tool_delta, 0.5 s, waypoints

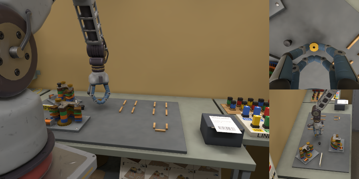R -169 333 849, 0 100 -1, 92 0 39, 19, tips 18 -17 146, 18 18 146, -18 6 142, -18 -6 142. Base. Camera 388, 0 31 95, 100 -1 0

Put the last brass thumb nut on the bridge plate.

R478472464501500423485t500514494i500480492m500492496r500508496 B500500500
